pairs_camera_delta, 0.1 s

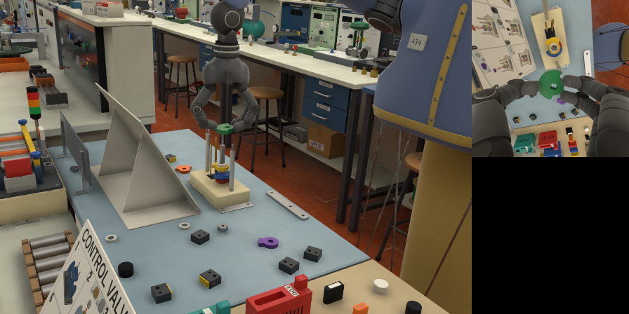R -28 -70 1129, -3 93 37, 98 -4 19, 36, tips 0 -30 159, 15 29 160, -15 28 160. Base. Camera 567, 3 -93 -37

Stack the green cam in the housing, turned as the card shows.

position x=-4 y=-12 z=+27 rotation rx=+0.6 ry=-13.7 rz=-6.0 grip=-15 thumb thumb_x=+0 thumb_y=+7 thumb_z=-3 index index_x=+0 index_y=-6 index_z=-2 middle middle_x=+0 middle_y=-6 middle_z=-2 | base forward=+0 left=+0 turn_left=+0.0
